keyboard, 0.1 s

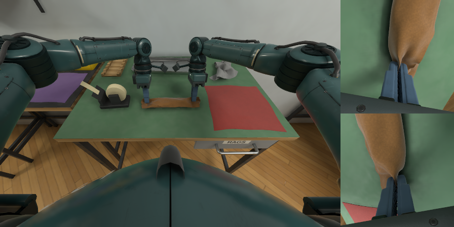R 107 384 415, 0 95 -30, -5 30 95, 4. L -106 383 404, 0 96 -29, 4 -29 -96, 3. Base. Head 0 50. Camera 1229, 0 77 64, 100 0 0

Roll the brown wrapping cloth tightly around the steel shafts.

R> x3 L> x2
